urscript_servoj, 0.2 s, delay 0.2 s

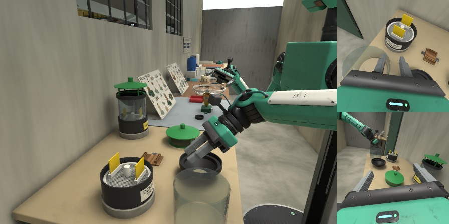R joints 2 30 20 135 -78 70 -57, 438 -223 1112, 42 91 -7, 84 -36 40, 110. L joints 106 75 -119 131 33 -64 -95, 566 383 1002, 75 16 -65, 21 -98 0, 36. Torso joints 638. Base. Camera 567 873 1290, 12 -94 -32, -99 -12 -1
servoj([0.0350, 0.5233, 0.3470, 2.3636, -1.3672, 1.2172, -0.9965]) # right
rq_move(0) # right
servoj([1.8468, 1.3169, -2.0709, 2.2827, 0.5753, -1.1243, -1.6617]) # left
rq_move(171) # left
set_torso([0.638])
set_base([0.000, 0.000, 0.0000])

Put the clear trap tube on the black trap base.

servoj([1.8277, 1.2946, -2.0888, 2.3671, 0.5362, -1.2950, -1.4954]) # left
set_base([0.000, 0.000, 0.0003])
